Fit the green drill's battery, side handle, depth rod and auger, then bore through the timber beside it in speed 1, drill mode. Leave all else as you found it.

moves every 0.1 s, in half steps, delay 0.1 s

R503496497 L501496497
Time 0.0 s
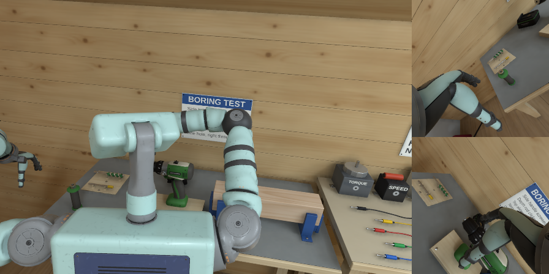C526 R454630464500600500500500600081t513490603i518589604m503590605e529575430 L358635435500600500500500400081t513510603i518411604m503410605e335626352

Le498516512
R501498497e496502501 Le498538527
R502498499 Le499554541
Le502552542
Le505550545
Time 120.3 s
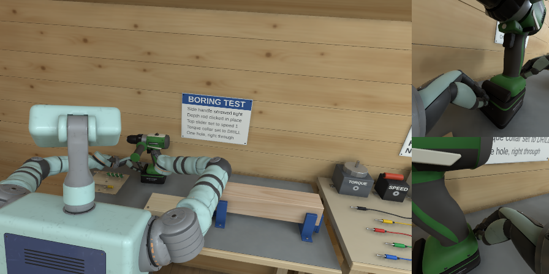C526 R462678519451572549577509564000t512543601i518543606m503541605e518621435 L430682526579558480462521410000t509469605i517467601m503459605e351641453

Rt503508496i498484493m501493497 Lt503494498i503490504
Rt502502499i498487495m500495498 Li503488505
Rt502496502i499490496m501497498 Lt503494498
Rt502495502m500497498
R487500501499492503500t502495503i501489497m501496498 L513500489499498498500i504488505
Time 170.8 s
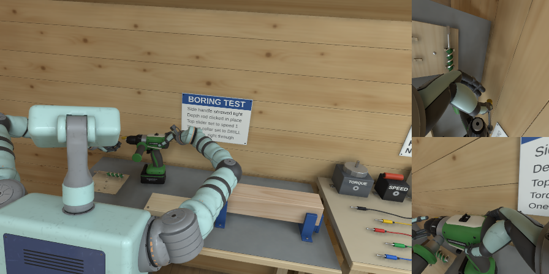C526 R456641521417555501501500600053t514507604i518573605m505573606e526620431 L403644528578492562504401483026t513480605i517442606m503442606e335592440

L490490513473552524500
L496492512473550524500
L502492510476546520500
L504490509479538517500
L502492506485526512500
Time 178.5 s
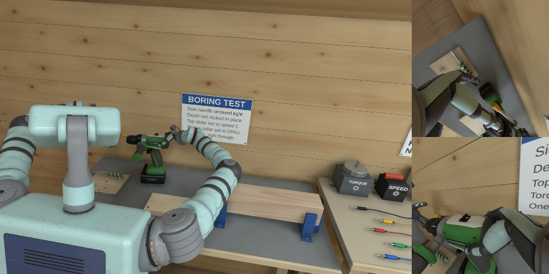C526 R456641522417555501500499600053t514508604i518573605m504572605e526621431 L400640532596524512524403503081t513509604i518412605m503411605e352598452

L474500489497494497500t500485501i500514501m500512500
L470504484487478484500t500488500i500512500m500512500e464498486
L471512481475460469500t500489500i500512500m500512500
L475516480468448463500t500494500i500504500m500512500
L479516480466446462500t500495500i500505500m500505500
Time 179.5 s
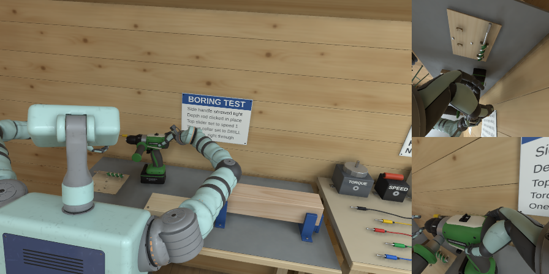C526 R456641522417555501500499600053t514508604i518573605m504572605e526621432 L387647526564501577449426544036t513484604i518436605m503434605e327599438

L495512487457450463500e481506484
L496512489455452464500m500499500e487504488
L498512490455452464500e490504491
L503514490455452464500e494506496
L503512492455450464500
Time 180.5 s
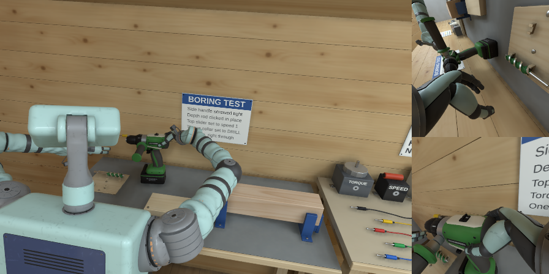C526 R456641522417555501500499600053t514508604i518573605m504573605e526621431 L385659523497560580401509489040t513487604i518435605m503434605e319609433

L514518499457448468500
L517520500457446468500
L516522502460444469500e527518530
L516524502460444469500
L518524502460442471500
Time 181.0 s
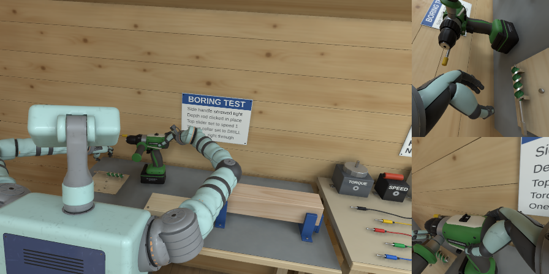C526 R456641522417555501500499600053t514508604i518573605m504573605e526620431 L388667522487589544426521436040t513487604i518435605m503434605e324617439

L518524502461440472500
L518522502464440474500
L518516502465442477500
L518512502468446480500
L513512499480464487500
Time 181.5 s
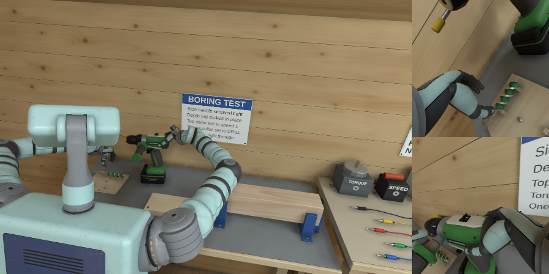C526 R456641522417555501500499600053t514508604i518573605m504573605e526620431 L393674522497600505477504403040t513487604i518435605m503434605e334619447

L506514498491482493500
L501510497
L502504499
L502500499
hold
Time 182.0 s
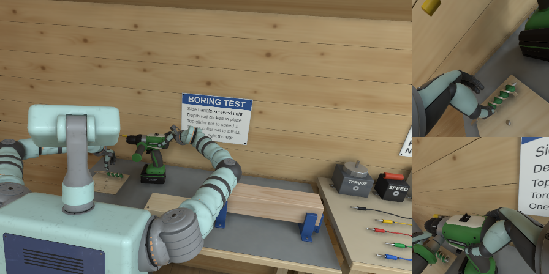C526 R456641522417555501500499600053t514508604i518573605m504573605e526620431 L394677522500600500485500401040t513487604i518435605m503434605e336620448

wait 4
L502496499
hold
hold
L502510499
L504524499t500499500
L504536499t500495500i500503500m500501500e512516508
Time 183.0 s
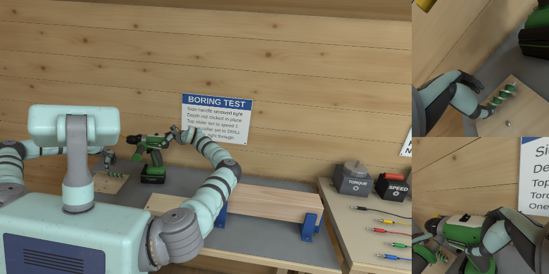C526 R456641522417555501500499600053t514508604i518573605m504573605e526620431 L394679522500600501484500401040t513487604i518435605m503434605e336621449

L504542500498500501500t500498500i500502500m500502500
L506536500t500495500i500504500m500504500
L504524499i500504500m500504500
L501510497t500499500i500501500m500502500
Lt500496500i500502500
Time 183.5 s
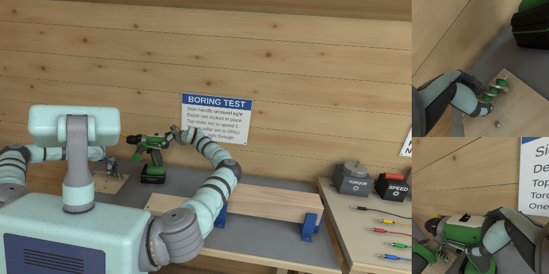C526 R456641522417555501500499600053t514508604i518573605m504573605e526620431 L394689523500600499484499401030t513482604i518440605m503439605e338626450

Lt500499500m500501500
Lt500498500
Lt500494499i500504500m500503500
L501498497t500496500m500504500
Li500504500m500504500
Lt500498500i500504500m500504500
Lt500497500i500504500m500504500
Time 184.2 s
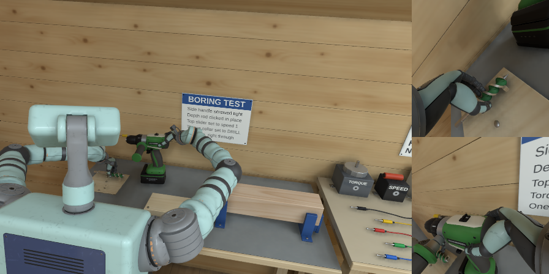C526 R456641522417555501500499600053t514508604i518573605m504573605e526620431 L394689523500600500484500401020t513477604i518445605m504443605e338626450

Li500504500m500504500
Lt500502500i500499500m500504500
Lt500498500i500502500m500500499
Lt500492498i500505498m500501499
Lt501487496i499509497m500503498
hold
Lt501488497i499509498m500505499
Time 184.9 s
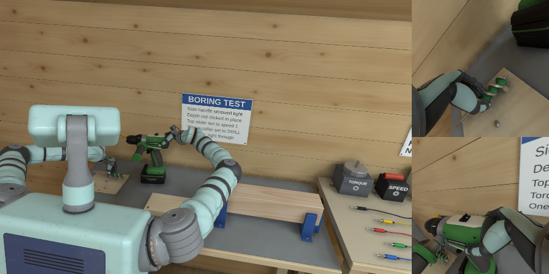C526 R456641522417555501500499600053t514508604i518573605m504573605e526620431 L394689523500600500484500401016t513475604i518447605m503446605e338626450

hold
hold
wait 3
L501492497
L501468497
L499442498503502501500
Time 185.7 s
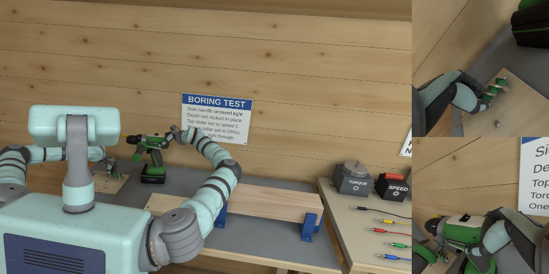C526 R456641522417555501500499600053t514508604i518573605m504572605e526620431 L394688522500600499484499401015t513475604i517447606m503447605e337624450

L490432496508514514500
L477432492514526529500
L467440487519538542500
L460450486523546551500
L460456486524546555500
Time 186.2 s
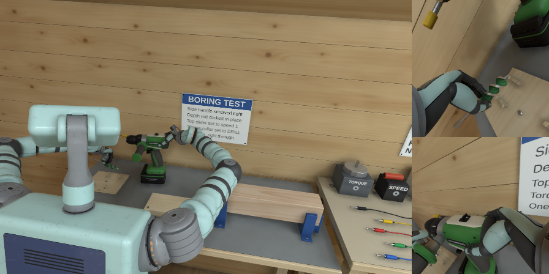C526 R456641522417555501500499600053t514508604i518573605m504573605e526620431 L388671521476596515461505408015t513475604i517447606m503447605e331616445

L460458486523544558500
L463458487520544561500e482476481
L467460487520542561500e484476483
L473464487518540562500
L477466490517538564500
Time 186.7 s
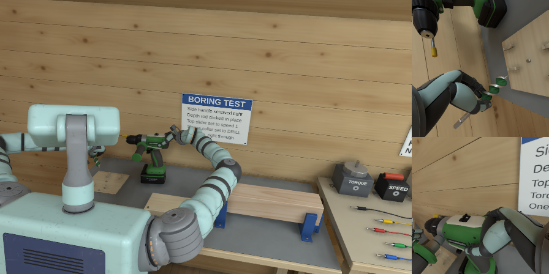C526 R456641522417555501500499600053t514508604i518573605m504573605e526621431 L376660519443565550427489432015t513475604i517447606m503447605e325610439

L482466492518538566500
L486468493518536566500
L493472494516534567500
L500474496516532567500
L506476500517530569500e507494506
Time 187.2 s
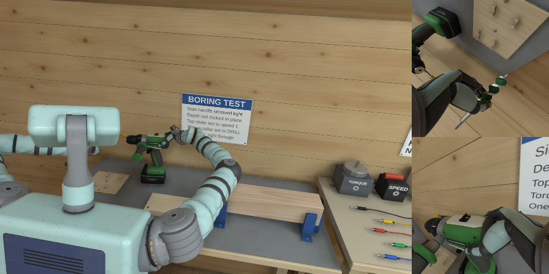C526 R456641522417555501500499600053t514508604i518573605m504573605e526621431 L371650519440515579427449454015t513475604i517447606m503447605e323608436

L511478500517528569500t499488496m500503499
L520480501515528571500
L525482503515526571500
L530482505517524571500
L533482506519520570500e521500520
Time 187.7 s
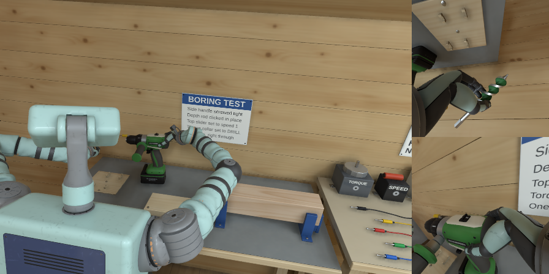C526 R456641522417555501500499600053t514508604i518573605m504573605e526621431 L377644520470470590462417459015t512475604i517447606m503446605e326608439

L535484506520518565500e526498522
L532486505518514555500e525496520
L529490502510508535500e522500517
L526492500503502514500
L517496500
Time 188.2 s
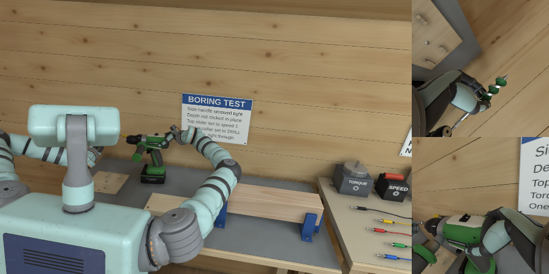C526 R456641522417555501500499600053t514508604i518573605m504573605e526620431 L386640522501450587499413450015t512475604i517447606m503446605e331607444

L510498498
hold
hold
hold
L509496496
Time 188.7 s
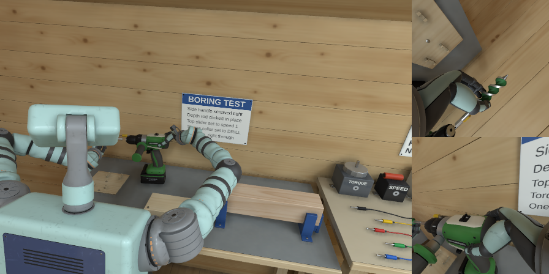C526 R456641522417555501500499600053t514508604i518573605m504573605e526620431 L388641522501450587499413450015t512475604i517447606m503446605e332608444

L517496495
L520496496501502502500t502489497i500509497
L521496498
L521496498
L523496497
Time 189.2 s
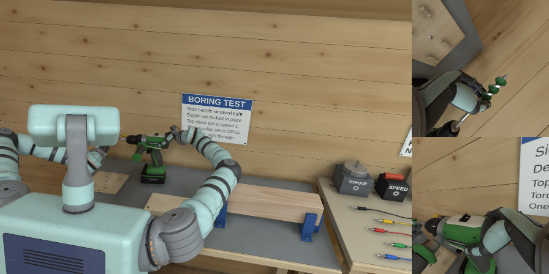C526 R456641522417555501500499600053t514508604i518573605m504573605e526620431 L392640521502450586499413450015t513475604i517447606m503446605e335608446

L523498497
L519498499
L514496499
L509494496
L506496498
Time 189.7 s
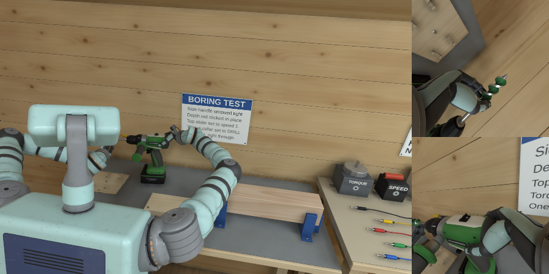C526 R456641522417555501500499600053t514508604i518573605m504573605e526620431 L397641521502450587499413450015t513475604i518447605m503446605e338609448

hold
L502496499
L503496501
Rt503551480m501482496 L502494499
L501492497
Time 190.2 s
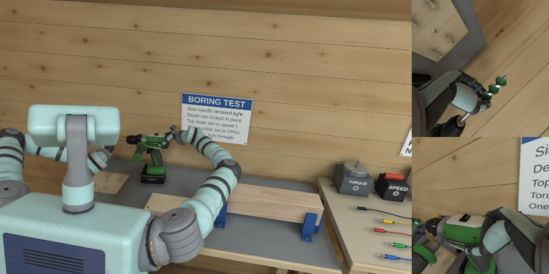C526 R456641522417555501500499600053t514508604i518573605m504573605e526620431 L397640522502450587499413450015t513475604i518447605m503446605e338609449

L502494495
L501496493
L502500495
L501502497
L502500499
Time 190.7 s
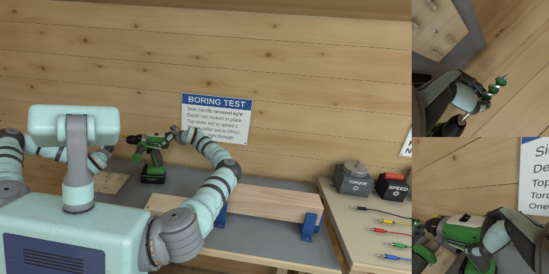C526 R456641522417555501500499600053t514508604i518573605m504573605e526620431 L397641521502450586499413450015t513475604i518447605m503446605e338609449

L503498501
L503494501
L501492497
hold
L504496499
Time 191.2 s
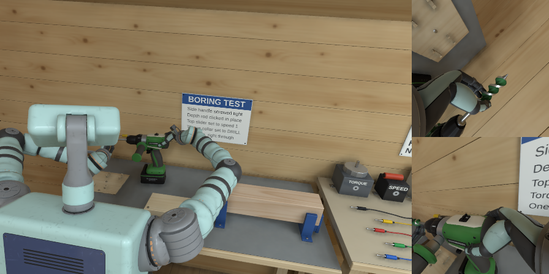C526 R456641522417555501500499600053t514508604i518573605m504573605e526620431 L397641521502450586499413450015t513475604i518447605m503446605e338609449

hold
L506496498
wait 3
Rt502548482i499468493m500483496 Lt501480493i499515494m500507497
Rt502546484i499470494m500484496 Lt503469485i499522490m501511495
R500498496t501544486i498471495m501485497 L506498498t503467484i499523489m501512495
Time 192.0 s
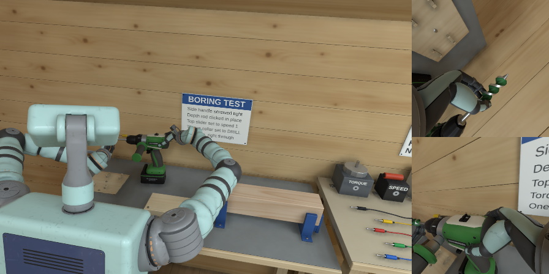C526 R456641522417555501501499600053t514507604i518573605m504572605e526620431 L397641521502450587499413450015t513474604i517447605m503447605e339609449

R499498496t501543486i498472495 L507498497t504467483i499524488m501513494
R497498497t501542487i499473495 L509496496t503467483
R494500496m501486497 L510496498
R492500497t502541488 L512496497500500500500m500512495
R490498497 L514496497
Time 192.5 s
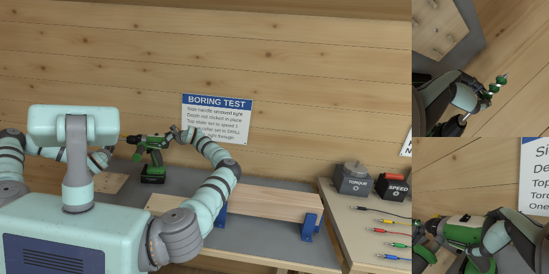C526 R456641522417555501501499600053t513508604i518573605m504573605e526620431 L398641521502450586499413450014t515474604i519448605m504447605e339610449

R488500496 L514496499
R486500497i499474496 L514494499
L514496497
Lt502466482i497523489
hold
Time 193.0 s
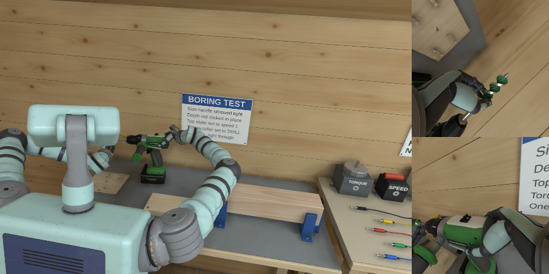C526 R456641522417556501501500600053t512507604i517573605m504573605e525620432 L398641521501450587500413450014t516473604i518448605m505447605e340610450

hold
Ri500475496
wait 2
R491500495t503540489m501487497 L507496497
R496500495 L503496497t502467483
R499500496 L499496496
R503500497t502539490i499476497m501487498 L495496498
R503498497500500500500 Lt503468484i499523490
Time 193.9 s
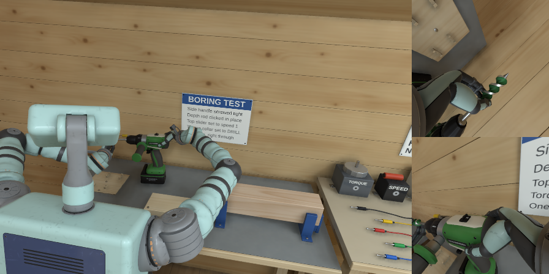C526 R456641522417555500500500600053t514507604i518573605m504573605e526620431 L398641521502450587499413450014t514473604i518448605m504447605e339610449

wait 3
Lt504475489i501518493m500509496
Lt501491497i501506498m500503499
Lt500501500i500499500m500499500
Lt500501500i500499500
Lt500501500i500499500m500498500
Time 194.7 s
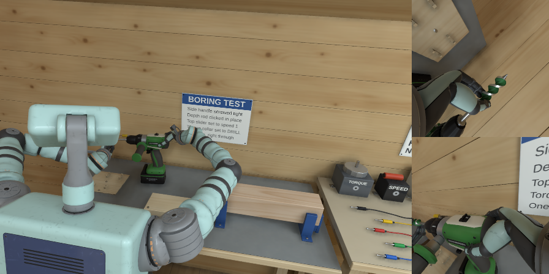C526 R456641522417555501501500600053t514507604i518573605m504573605e526620431 L397641521502450587499413450017t512475604i515446605m504445605e338610449

Lt501502500i500498500m500498500
Lt501506500i500495500m500495500
Lt501511500i501488500m500490500
Lt500510500i502491500
Lt500506500
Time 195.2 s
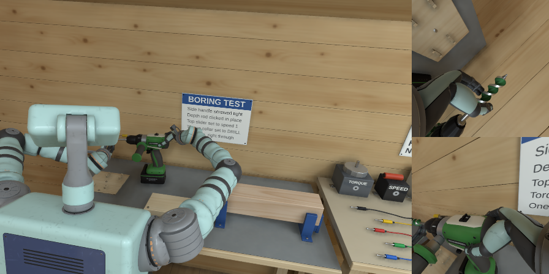C526 R456641521417555501501500600053t514508604i518573605m504573605e526620431 L397641521502450587499413450036t513485604i516435606m504436605e338610449

hold
Li501500500
hold
L501500493e508494503
L502512471499500498500e501504502
L503524449498502494500t500502501i500498500m500499500e496518500
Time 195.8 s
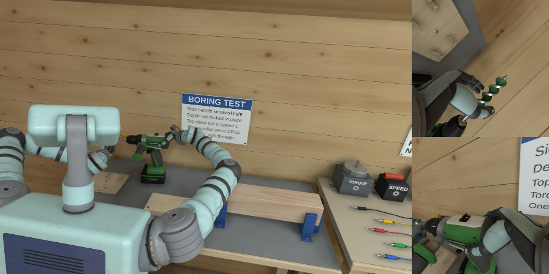C526 R456641521417555501501500600053t514508604i518573605m504573605e526620431 L397641520502450586499413450040t513487604i518434606m504434605e339609449

L508524445495506483500
L515520451490512470500t500502500i500498500m500498500
L522516459485516457500t500502500i500497500m500497500
L526512464482520449500
L527510465481522447500t500504500i500496500m500496500
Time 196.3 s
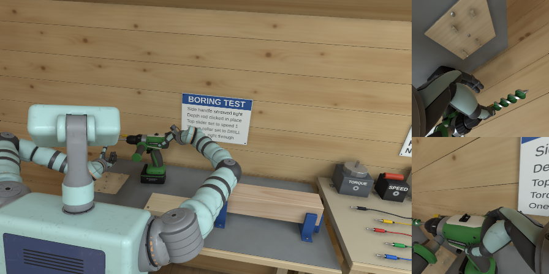C526 R456641521417555501501500600053t514508604i518573605m504573605e526620431 L402649506498460592465414462046t513490605i518431606m504431605e333613446

L527510465481522447500t500503500i500498500m500498500
L528510467481522447500t500505500i500496500m500495500e479510485
L531510470480522445500t500503500m500497500e484516487
Rt501537490m500487498 L537512474480522445500t500505500i500495500m500495500e486524491
L541514479483520446500e493530499
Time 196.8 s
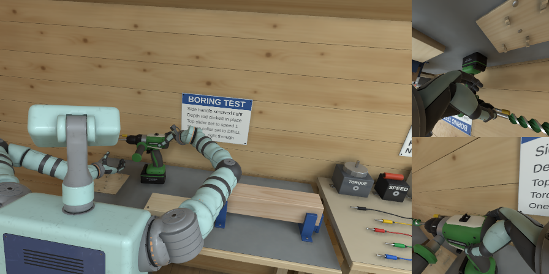C526 R456641521417555501501500600053t514508604i518573605m504573605e526620431 L410653498501479598420441488057t513495605i518426606m504426605e327617442

L552516490484520448500t500507500i500494500m500494500e507544508
L565516500482522449500t500504500i500497500m500497500
L575518509482522449500t500507500i500493500m500493500
L579520516483520451500t500504500i500496500m500496500
L581518519483520453500t500507499i500493499m500492500e547576520
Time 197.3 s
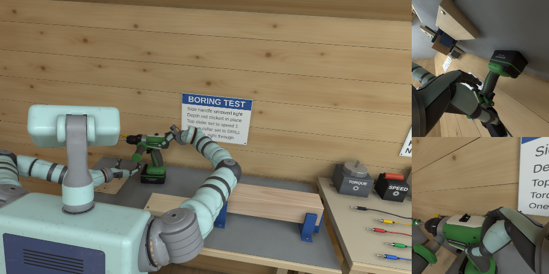C526 R456641521417555501501500600053t514508604i518574605m504573605e526620431 L428659499512493599402486511075t513505605i518417606m503418606e332633446

L578516523485518457500t500503499i500497499m500496499e552572516
L569510533489514468500t500504499i500496499m500495500e556560516
L561502545494508481500t500501500i500499500m500498500e556540516
L547498552498504490500m500499500e555522519
L536492557t500497501i500503501m500503500
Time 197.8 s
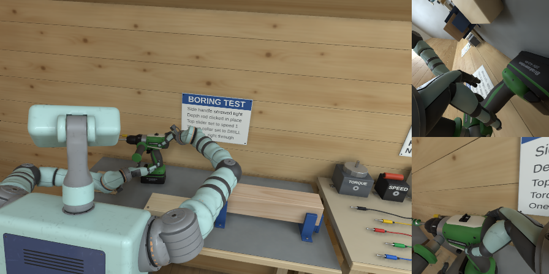C526 R456641521417555501501500600053t514508604i518574605m504573605e526620431 L446662510522497598403514522081t513509604i518412605m503412605e346646450

L527492556t500494501i500504501m500502500
L519492553t500484503i499511502m500505500
L514494552t500497500i500503500
L512494547t500496500i500502500m500502500
L507496527t501481499i500511501m500507500
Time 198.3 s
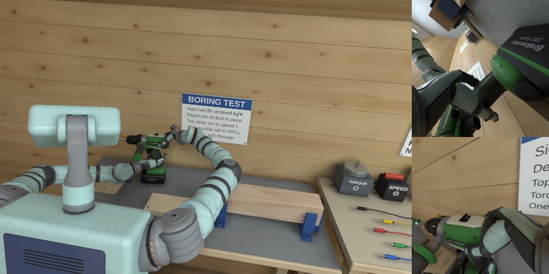C526 R456641521417555501501500600053t514508604i518574605m504573605e526620431 L451661525522497598404514522068t513499606i518420606m503417605e356648453

Lt500501499i500502499m500505500
Lt500508499i500498499m500505500
Li500492499m500505500
Lm500505500
L501496497m500505500
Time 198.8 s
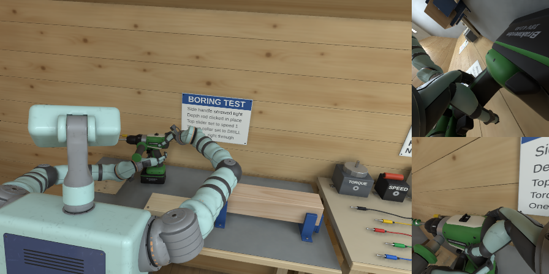C526 R456641521417555501501500600053t514508604i518574605m504573605e526620431 L451661527522497598403514522068t513502605i518418606m504425605e357648453

Lm500505500
Lt500501500m500505500
Lm500505500
Lm500505500
Lt500501500m500505500
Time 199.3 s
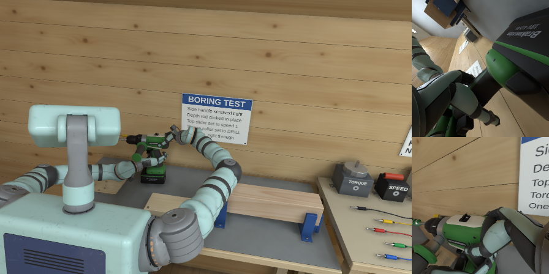C526 R456641521417555501501500600053t514508604i518574605m504573605e526620431 L451661527522497598403514522067t512504605i518416606m504433605e357648453

Lm500505500
Lt500488501i500507501m500504499
Lt501467500i499521502m500509497
Lt503450492i499533499m500515495
Lt504455489i499530497m500517494
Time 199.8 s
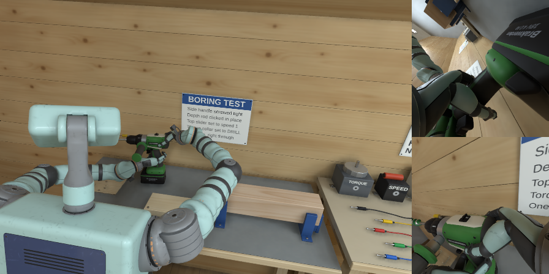C526 R456641521417555501501500600053t514508604i518573605m504573605e526620431 L451661527522497598403514522045t513490606i517427607m504436605e357648453

Lt504458486i500530494m500520493
Lt503462487m501520492
Li500525495m501520492
Lt502465489i499522496m501520492
hold
hold
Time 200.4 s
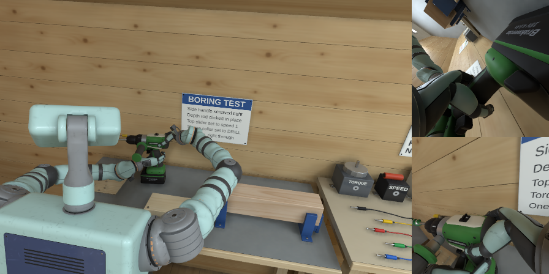C526 R456641522417555501500500600053t514508604i518573605m504573605e526620431 L451661527522497597404514522036t514485604i518434605m504439604e357648453

Rt501529494i499481498m500490498
Rt500510500i500494500m500497500
Rt500499500i500501500m500501500
Rt500499500
Rt499499500i499502500m500502500
Rt499499500i500503500m500503500
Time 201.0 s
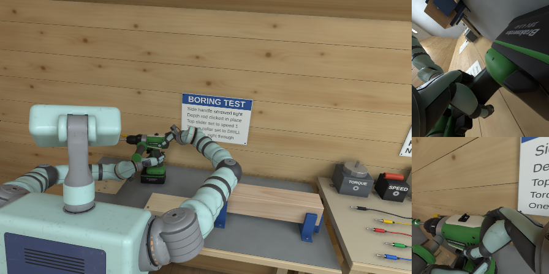C526 R456641522417555500500500600058t514504604i518575605m504574605e526620431 L451661527522497597404514522036t513485604i517434605m504439604e357648453

Rt499495499i500506500m500506500
Rt499489499i500510500m500511500
Rt499488500i500511499m500512500
Rt499493500i500506499m500507500 Li500520497
Ri500501500m500501500
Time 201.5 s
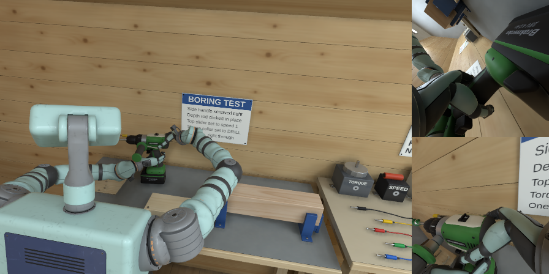C526 R457641522417555500500500600081t513492604i518588605m504587606e526620431 L451661527522497597404514523036t513485604i518434605m504439604e357648453

Ri500498501m500498500
Rt500499500i500499500m500501500
Rm500501500
hold
Ri500501500
R504494494
R526480494
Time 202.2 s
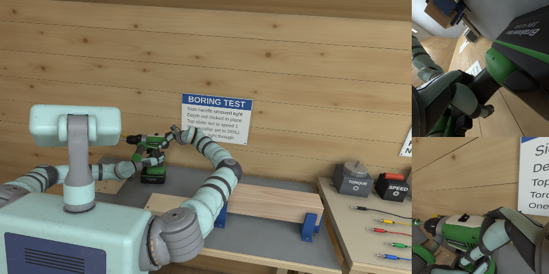C526 R457641522417555500500500600081t513491604i518588605m504587606e527620431 L451661527522497597404514523036t513485604i518433605m504439604e357648453

R549462493 L501494493
R560448483498502494500 L501480493
R562438471496506489500 L501462493
R559426453495510483500e537428464 L504440488499500498500
R555418437493512477500e533412454 L510418481500500494500t500463488i498522497m499515495
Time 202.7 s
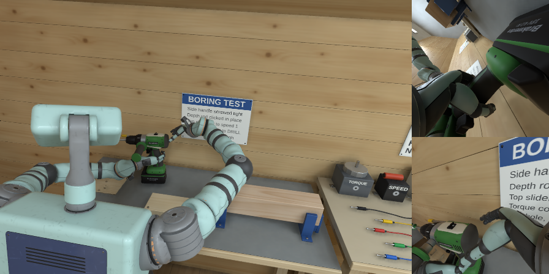C526 R472628517421562503505503600081t513491604i518587605m504587605e536609424 L452657527523498597404515523035t522485604i519433605m505441604e355644454

R552414432490512474500 L517408467498502490500
R552414430489512472500 L524394458493506488500t492463489e505446513
R552418430491514471500 L527396455490508487500e508444514
R551420432491514471500 L528406457490508485500e511452511
R549420435488514470500 L528420457489508483500e514468507
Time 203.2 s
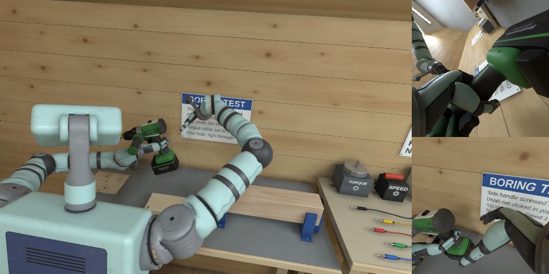C526 R488606500440580506520508598081t513491604i518587605m504587605e542587408 L458634517527497596409532527034t528485603i518432605m504444603e355636456

R547422434488514470500 L527424455487508479500e516480507
R538430427487516467500 L526436453487510477500e517496506
R528438418484518461500 L526442453485512474500e521508504
R514448411482522455500 L526448451484514472500e525518503
R505458405482524449500 L526450451484512472500e529524502
